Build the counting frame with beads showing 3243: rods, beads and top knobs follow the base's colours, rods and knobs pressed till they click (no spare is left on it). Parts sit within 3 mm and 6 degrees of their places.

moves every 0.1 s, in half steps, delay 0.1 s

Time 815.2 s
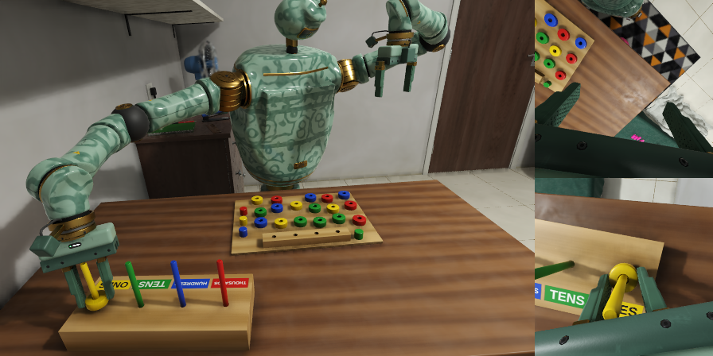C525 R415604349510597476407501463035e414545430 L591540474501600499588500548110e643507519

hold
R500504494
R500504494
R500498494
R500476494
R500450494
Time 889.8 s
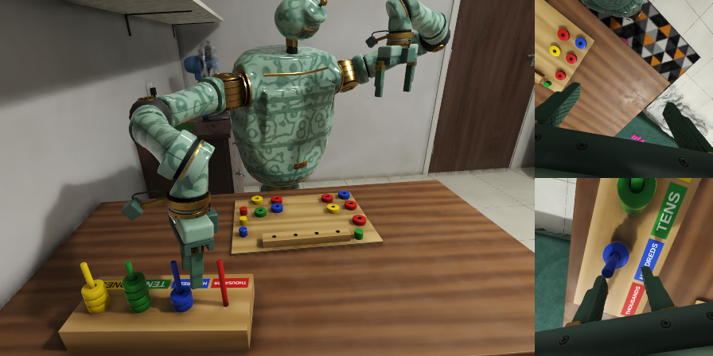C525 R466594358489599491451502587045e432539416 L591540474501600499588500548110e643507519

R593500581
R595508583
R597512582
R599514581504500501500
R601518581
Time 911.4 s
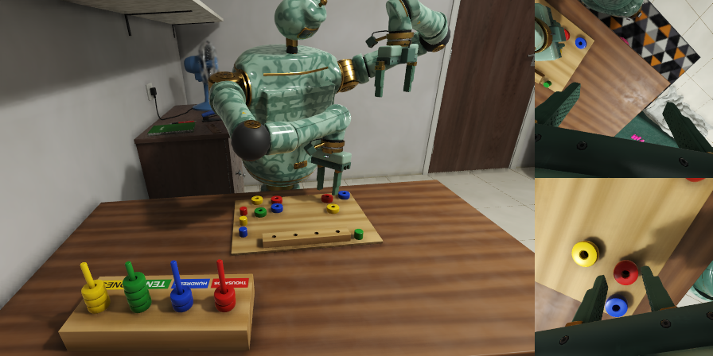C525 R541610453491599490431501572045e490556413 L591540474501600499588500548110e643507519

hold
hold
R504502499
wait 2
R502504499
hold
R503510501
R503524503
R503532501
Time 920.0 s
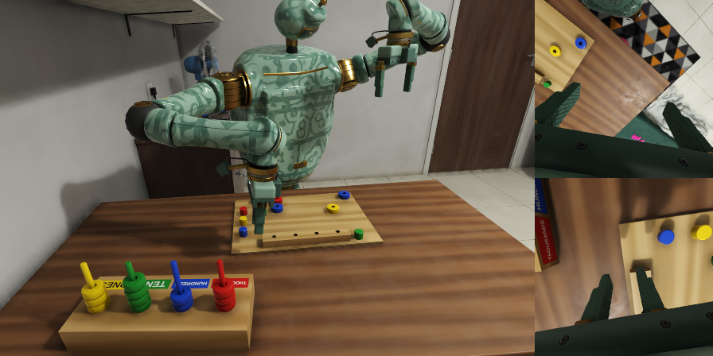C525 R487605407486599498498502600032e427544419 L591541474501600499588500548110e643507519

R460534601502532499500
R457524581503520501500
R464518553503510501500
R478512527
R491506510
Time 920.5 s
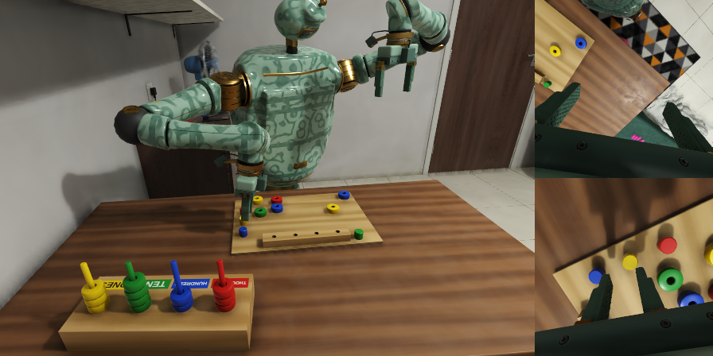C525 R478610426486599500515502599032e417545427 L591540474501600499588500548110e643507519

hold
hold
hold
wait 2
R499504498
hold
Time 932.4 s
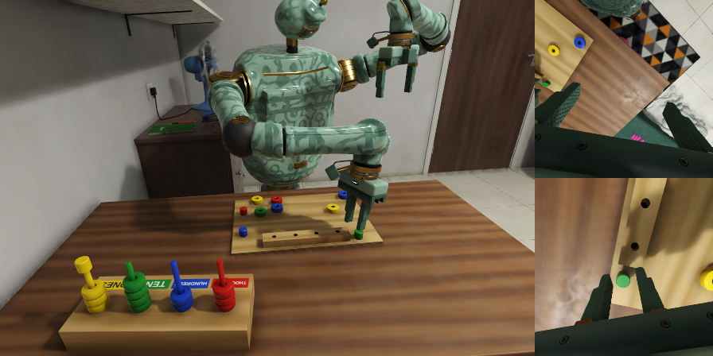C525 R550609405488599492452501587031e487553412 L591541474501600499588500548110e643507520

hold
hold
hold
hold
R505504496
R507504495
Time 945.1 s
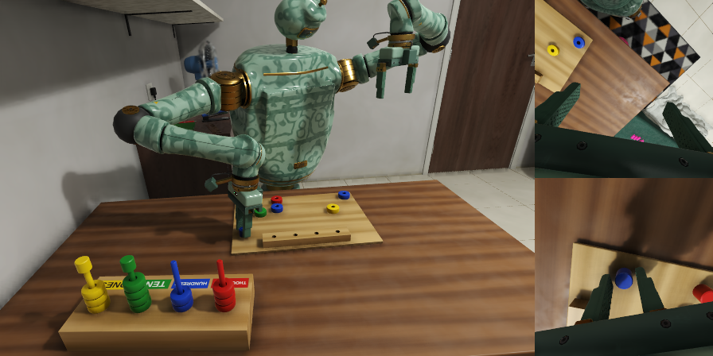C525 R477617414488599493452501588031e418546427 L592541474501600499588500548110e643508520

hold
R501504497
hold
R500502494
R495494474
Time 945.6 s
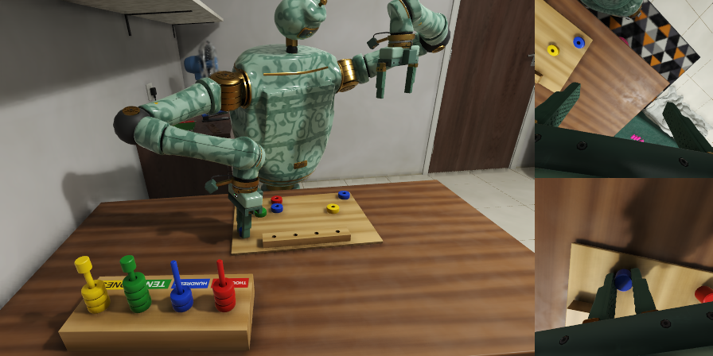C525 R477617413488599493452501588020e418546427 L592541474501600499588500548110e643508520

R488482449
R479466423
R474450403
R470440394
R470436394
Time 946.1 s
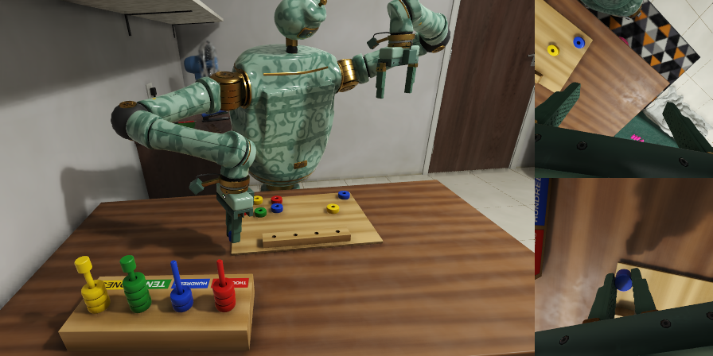C525 R471606393489599493452500588020e417542427 L592541474501600499588500548110e643508520

R472432393
R472432393
R472432393
R472432393498498501500
R474438397
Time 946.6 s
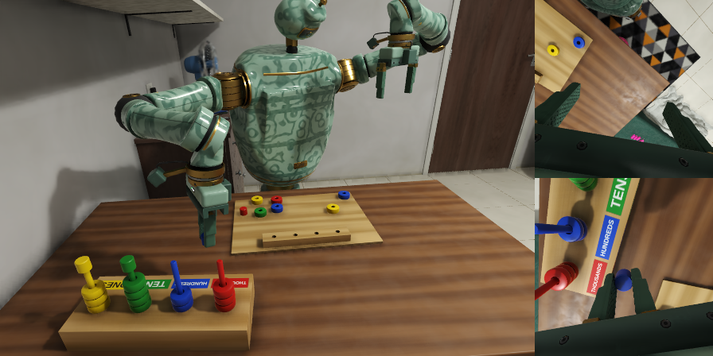C525 R462587365489599494452500588020e425537420 L592541474501600499588500548110e643508520

R476448404
R484470425
R491490450
R496500470
R498502482
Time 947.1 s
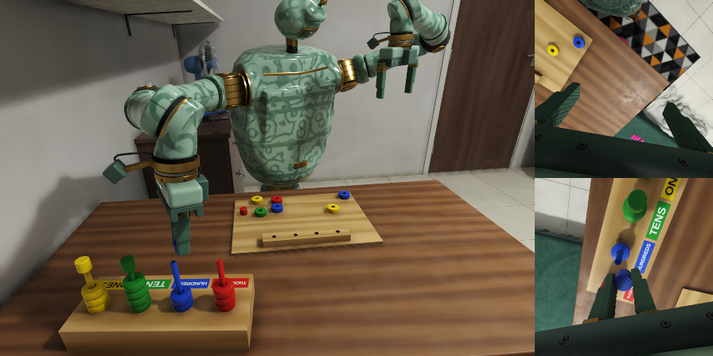C525 R457579350488599493452500587020e436533414 L592541474501600499588500548110e643508520

hold
hold
hold
R499504492
R496504489
R493504487
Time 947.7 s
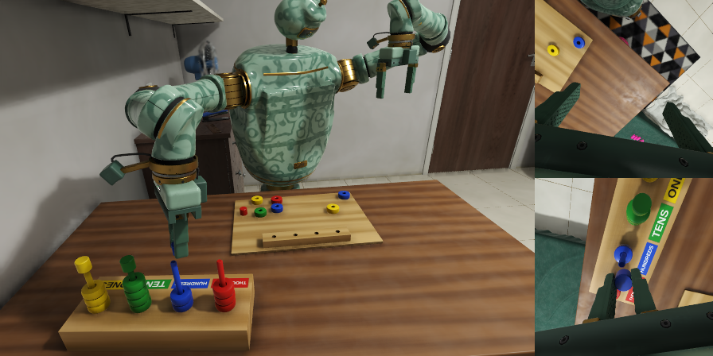C525 R457579349488599493452500587020e437533414 L592541474501600499588500548110e643508520

R493504487
R492504488
R492504488
R496508489
R501512491
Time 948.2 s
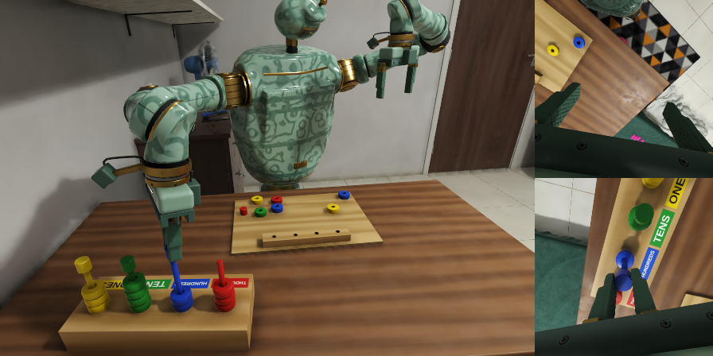C525 R454579348488599493452500587020e437533414 L592541474501600499588500548110e643508520

R502514493
R500514494
R500514494
R502514493
R502514493
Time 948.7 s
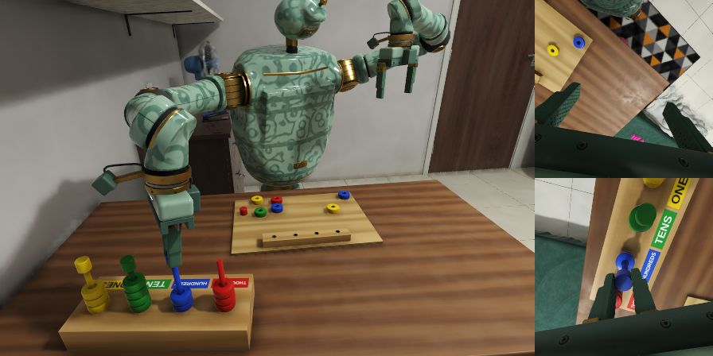C525 R454582348488599493452500587020e437535414 L592541474501600499588500548110e643508520

R502514493
R502514493
R502514493
R502514493
R502518493
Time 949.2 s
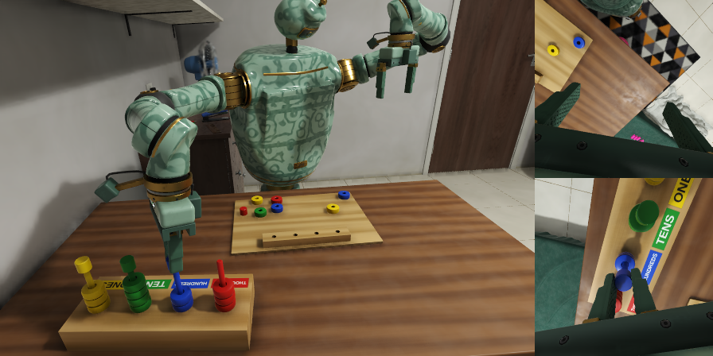C525 R454585348488599492452501587020e437536414 L592541474501600499588500548110e643508520

R502524493
R501528491
R499534492
R501506491502500499500 L502504493
hold
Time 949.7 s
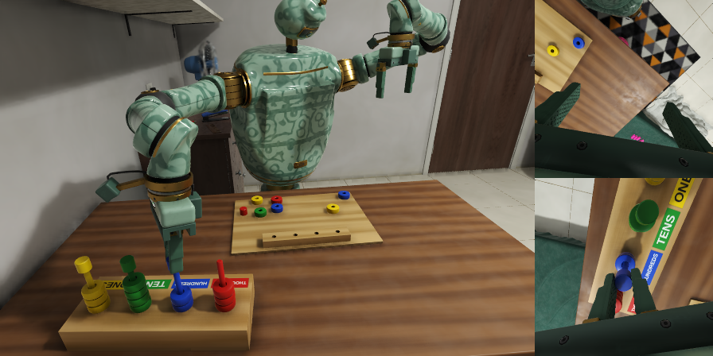C525 R454585348488599492452501588020e437536414 L592542475501600499588500548110e643508521

hold
L501500497500500500500
hold
hold
R504502492
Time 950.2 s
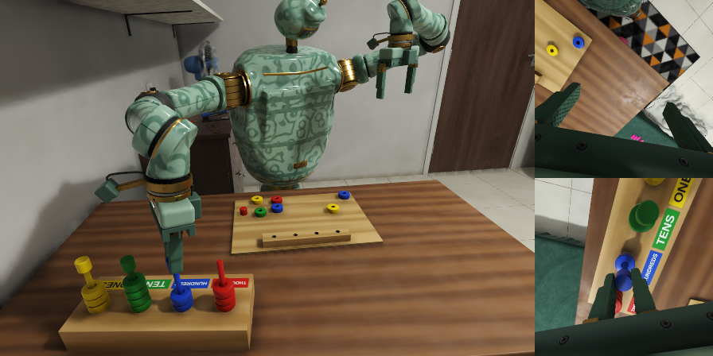C525 R454585347488599493452501588020e437536414 L592542474501600499588499548110e643508520

R504500492
hold
hold
R502500493500500500512
hold
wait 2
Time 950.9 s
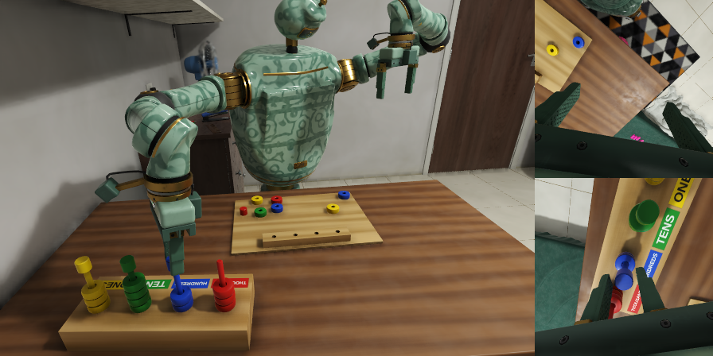C525 R454584347488599493452501588032e437536414 L592542474501600499587499548110e643508521

R502500493
R502478493
R502456499
R507448525
R514456557
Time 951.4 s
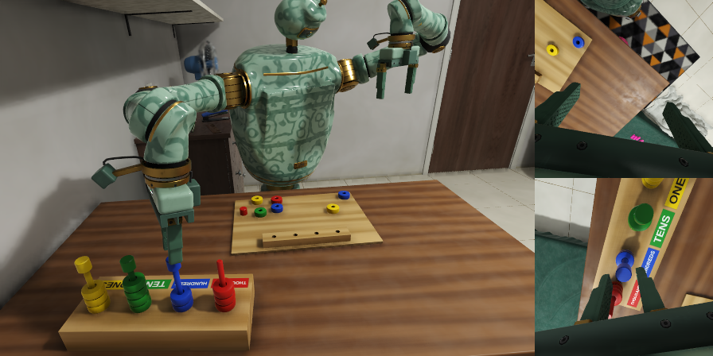C525 R456575352488599492452501588032e435532415 L592542474501600499588499548110e643508521

R520482584501508502500
R523510605499518504500
R523530613500526506500
R523540613501534508500
R523544611500540511500
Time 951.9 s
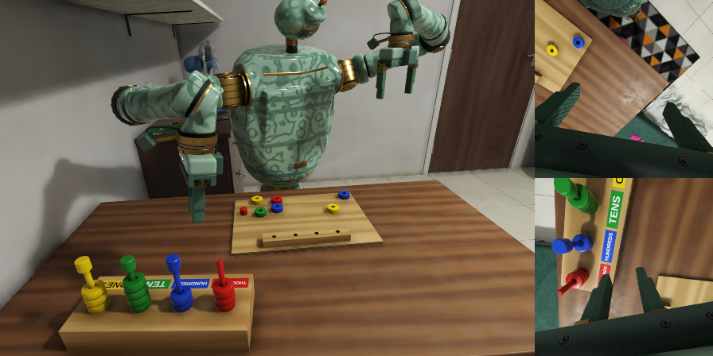C525 R462579381481598493472501596032e420534424 L592542474501600499588499548110e643508520

R523548611500546513500
R523552611502548512500
R523556611502550512500
R522556609503548514500
R524558608505546513500
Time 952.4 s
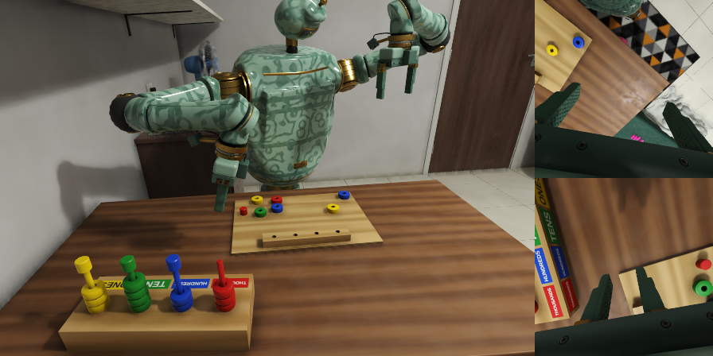C525 R468593411469595503515501599032e419539425 L592542474501600499588499548110e643508520

R524560608506542511500
R523560606505536509500e501524502
R522558598504526505500
R521554588503518503500
R517542564503510501500
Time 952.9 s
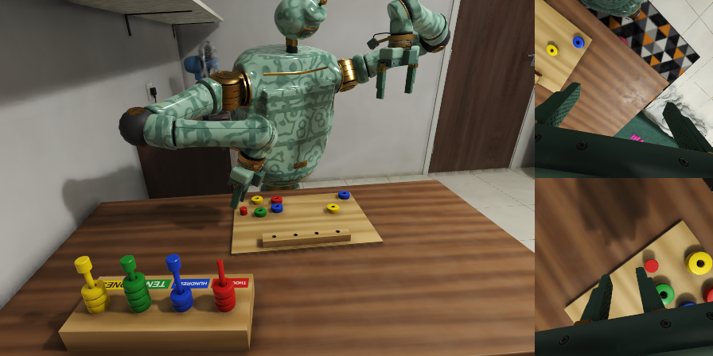C525 R474606435465593513538501592032e424549423 L592542474501600499588499548110e643508520

R512530538
R506518517
hold
hold
hold
R503518497
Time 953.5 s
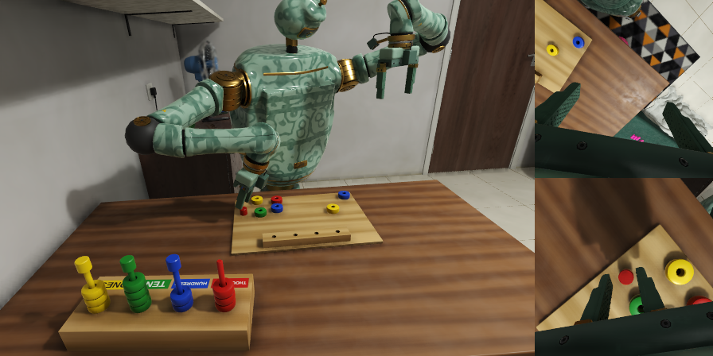C525 R475610441466593514540501592032e425552422 L592542474501600499588499548110e643508521

R506534498
R506534498
R503528497
R503520497
R504512499500500500468
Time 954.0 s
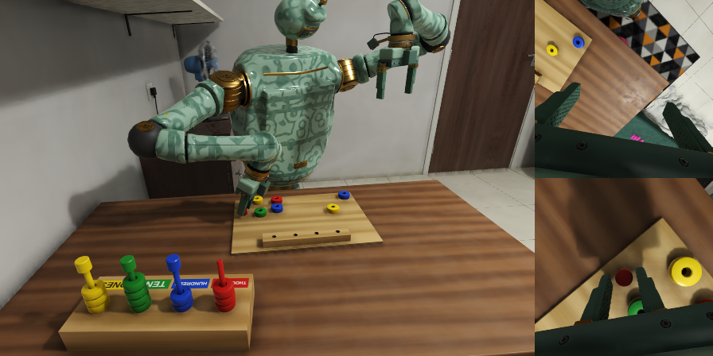C525 R476616441466593514540500592032e426555422 L592542474501600499588499548110e643508521

R501506497
hold
hold
R502502493
R501498474
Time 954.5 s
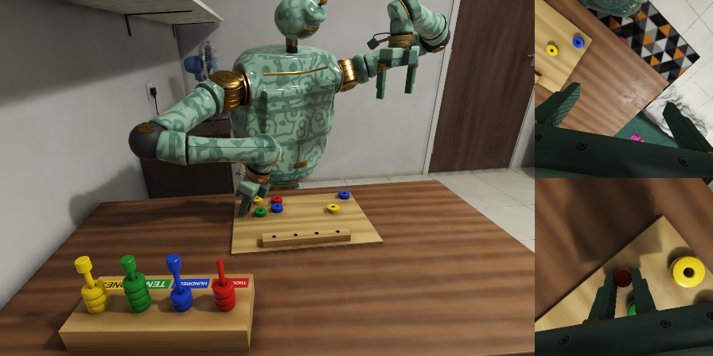C525 R476617440466593514540500592020e426555422 L592542474501600499588499548110e643508521

R503490450
R506478421500494500500
R507468400500488500500
R505460390500482500500
R506456385500476500500
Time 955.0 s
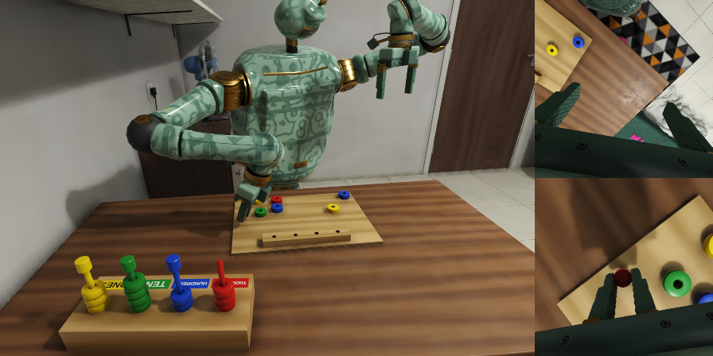C525 R476609419465593512533500595020e428549420 L592542474501600499588499548110e643508521

R507452383498470501500
R507450383498468501500
R507450383498466501500
R505450383498464501500
R506450385498464501500
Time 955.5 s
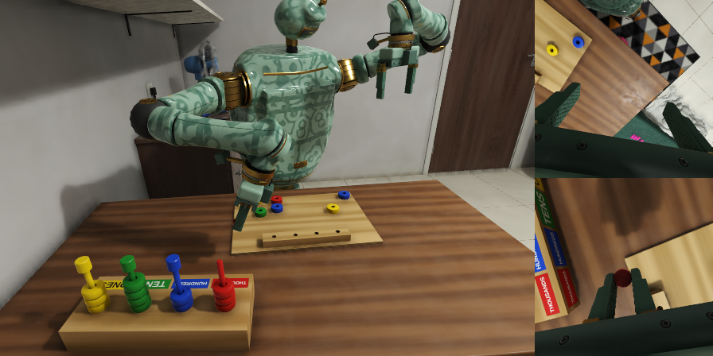C525 R477595388463593502504500600020e436539415 L592542474501600499588499548110e643508521

R507448383498466501500
R509450382498470501500
R509452382497474499500
R509458388497480499500
R508466397498488501500
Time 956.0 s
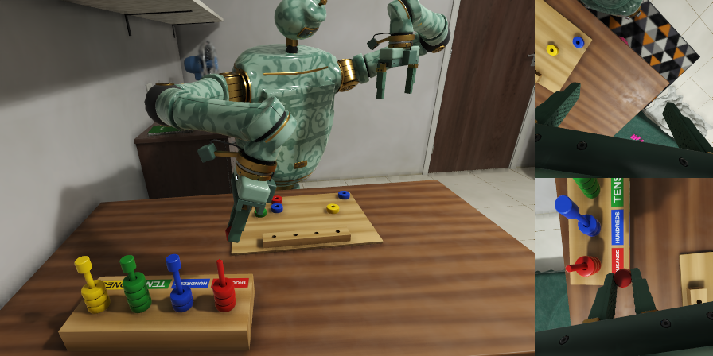C525 R478581359464593493479500598020e449531410 L592542474501600499588499548110e643508520

R508482421498494501500
R506496447498496501500
R505502466
R503504480
hold
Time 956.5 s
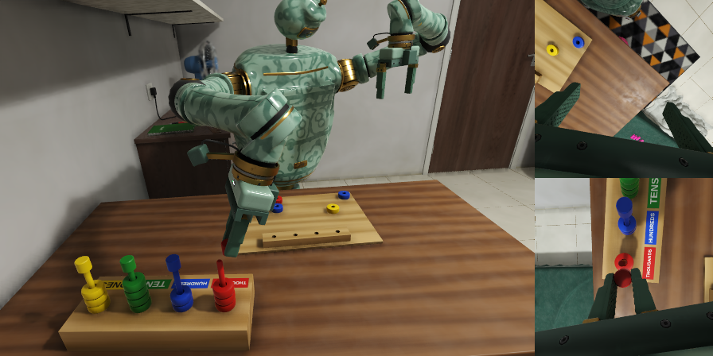C525 R478578347464593491476500597020e460530408 L592542474501600499588499548110e643508520

hold
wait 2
R499504490
R494502489
R492502488
R492502488
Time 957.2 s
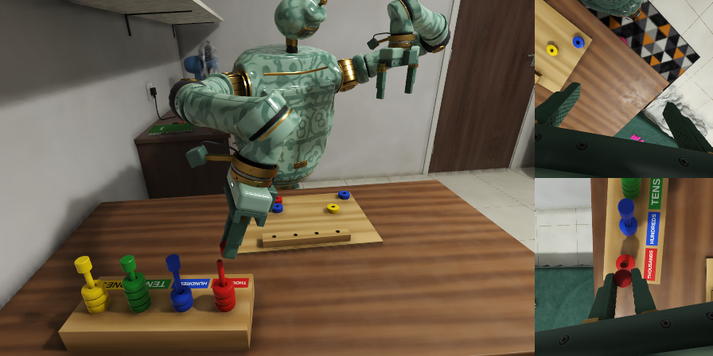C525 R477578347464593491476500597020e460530408 L592542474501600499588499548110e643508521

R492504488
R492502488
R492504488
R497508491
R501512491
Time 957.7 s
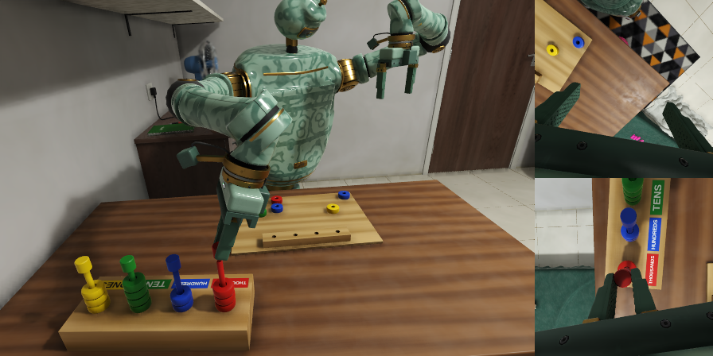C525 R474578346464593491476500597020e458531408 L592542474501600499588499548110e643508521

R504514492
R504514492
R503514490
R503514490
R504514492
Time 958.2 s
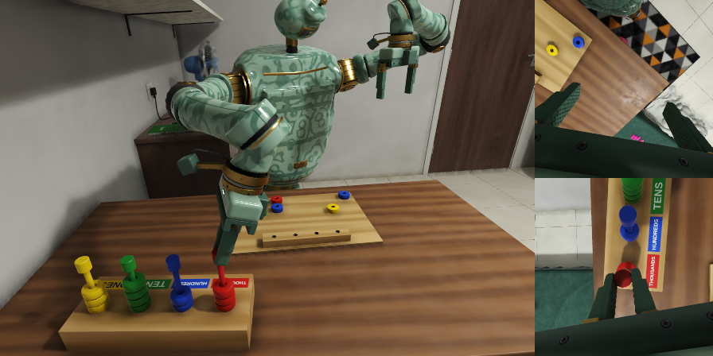C525 R474581346464593491476500597020e458532408 L592542474501600499588499548110e643508521

R504514492
R503514490
R503514490
R503514490
R503518490
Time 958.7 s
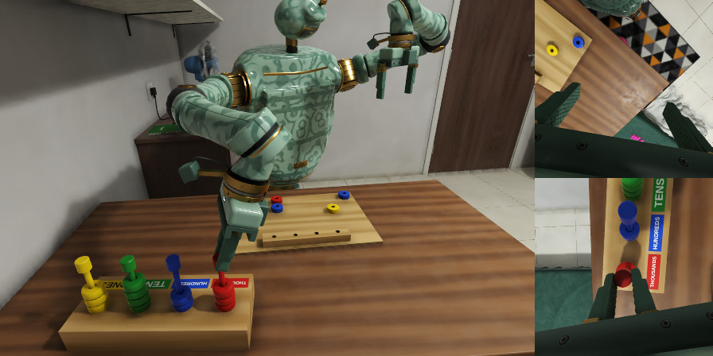C525 R474584346464593490476501597020e458533408 L592542474501600499588500548110e643508520

R501524491
R501528491
R501532491
R502506489502500499500 L502504493
hold
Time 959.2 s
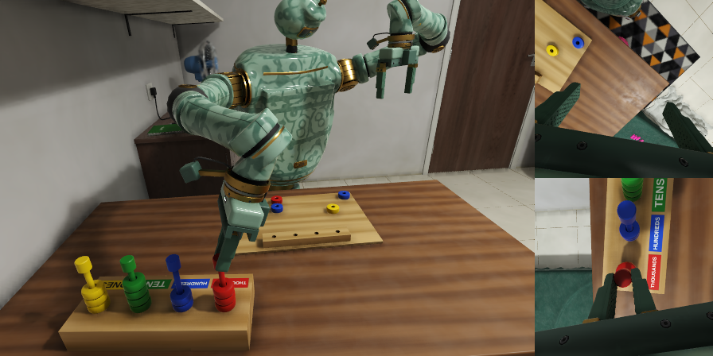C525 R474584347463592490476501597020e458534408 L592542475501600499588500548110e644508521

hold
L501500497
hold
hold
R503504490
R503502490
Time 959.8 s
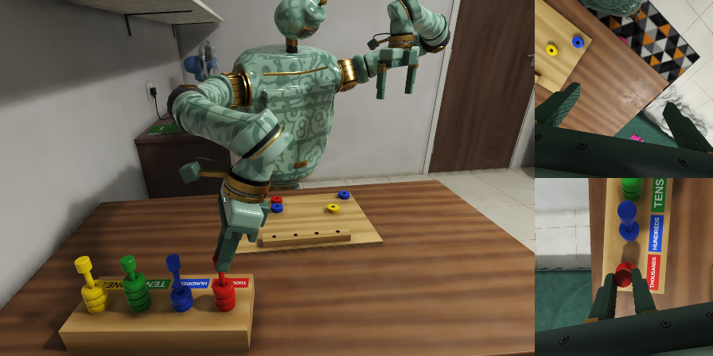C525 R474584347463592491476500597020e458533408 L592542474501600499588500548110e644508521

R503502490499500498500
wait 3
R503500490
R503498490
R504502492500500500500 L503504497
hold
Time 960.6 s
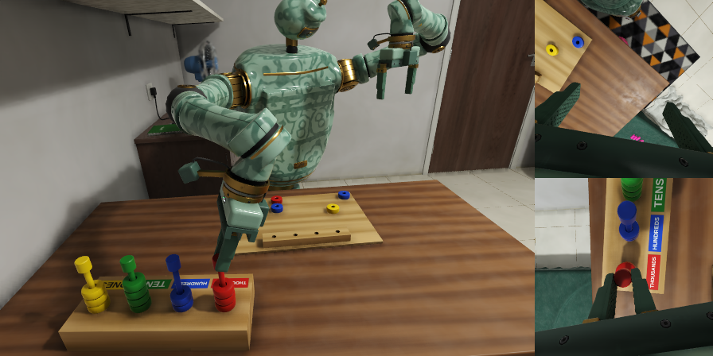C525 R474584347463593491476500597020e458533408 L593542474501600499587499548110e644508521

hold
R503502490 L501502497
hold
hold
R503502490497500499515
R503498490
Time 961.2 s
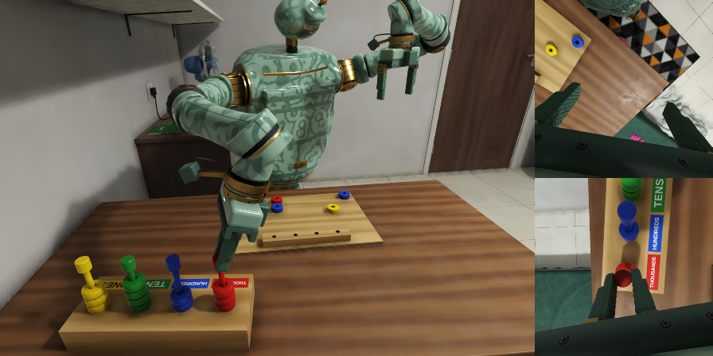C525 R474584347463593491476500597020e458533408 L593542474501600499588499548110e644508521

R502474495
R501448504500500500540
R498426535500500500540e423430523
R493418568501500502515e400422536
R489432593e394430542
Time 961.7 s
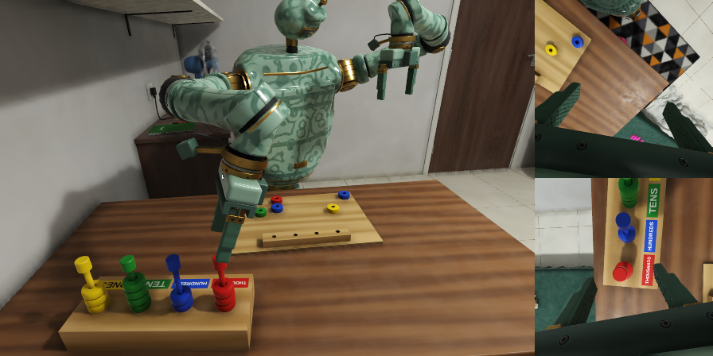C525 R473568355464593489476502597077e449522411 L593542474501600499588500548110e644508521

R490454597e402446548
R492476579e421464541
R496492554
R501502525
hold
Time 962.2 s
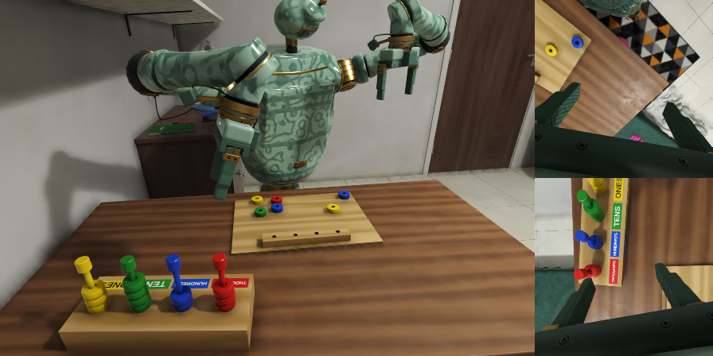C525 R472562373464593489476502597080e436516417 L593543474501600499587500548110e644508521

hold
hold
hold
hold
hold
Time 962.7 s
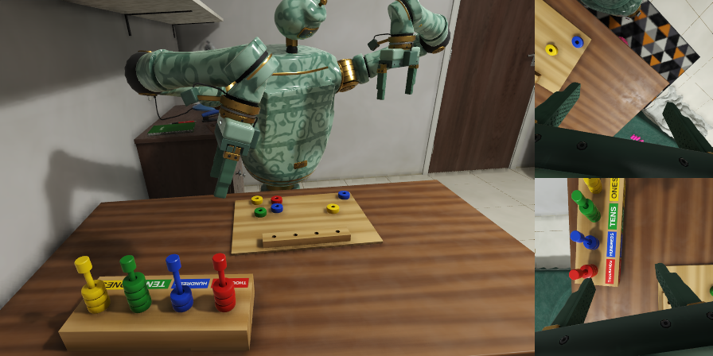C525 R472562374464593490476501597080e436516417 L593542474501600499588499548110e644508521

hold
R502502495
hold
hold
hold
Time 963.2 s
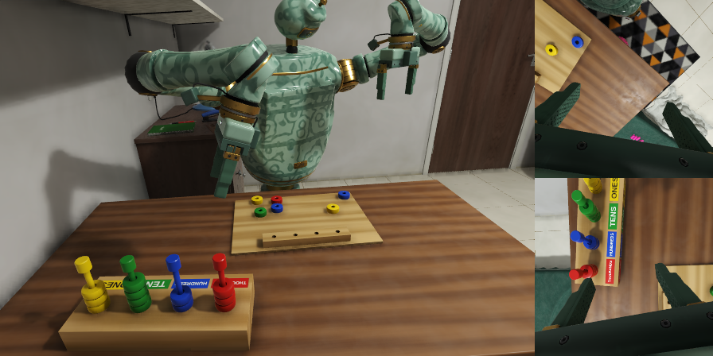C525 R472562374464593490476501597080e437516417 L593542474501600499588499548110e644508521

done
